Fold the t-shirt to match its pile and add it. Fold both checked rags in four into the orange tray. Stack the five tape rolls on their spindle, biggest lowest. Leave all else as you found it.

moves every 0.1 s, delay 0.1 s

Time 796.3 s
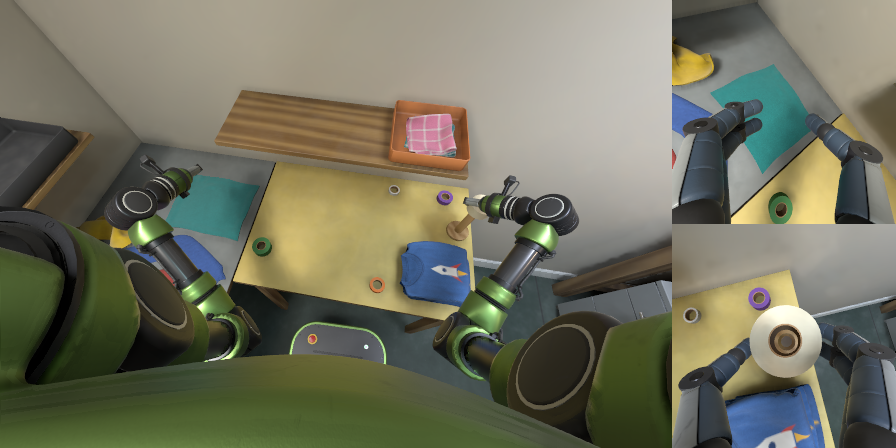C563 R612668351518585550594500467063t500461645i512542647m488541647e569651253 L390648362468571563577480561047t500533645i512469646m488468647e442653257

R500505500
R500506500
R500506499
R500507499
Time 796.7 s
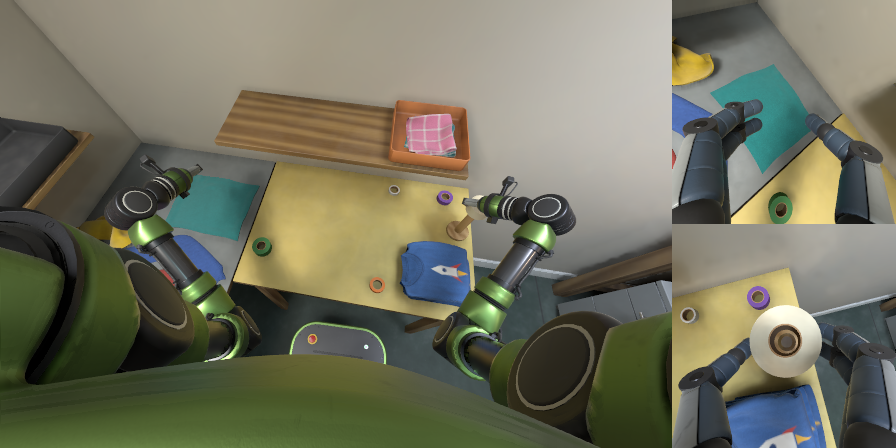C563 R614671356518585549594500466063t500461645i512542647m488541647e570652258 L392649368469571563578480560047t500533645i512469646m488468647e443654263

R500507499
R500507499
R500506499
R500506499
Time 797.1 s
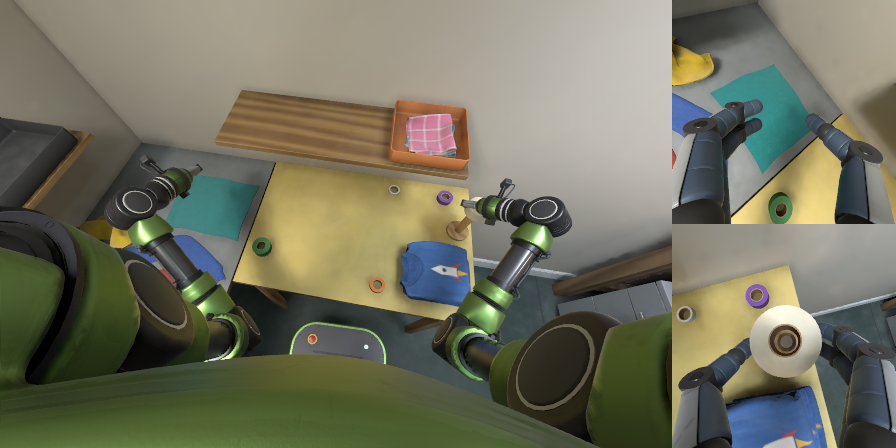C563 R614674356518585549594500466063t500461645i512542647m488541647e570652258 L392649368469571563578480560047t500533645i512469646m488468647e443654263

R500506499
R500507499
R500506499
R500506499
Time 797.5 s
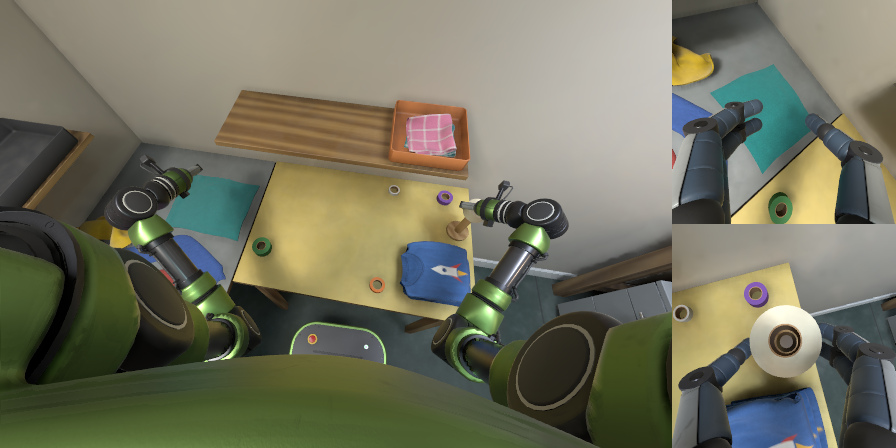C563 R615676356518585549594500466063t500461645i512542647m488541647e569652257 L392649368469571563578480560047t500533645i512469646m488468647e443654263

R500506499
R500507499
R500507499
R500507499
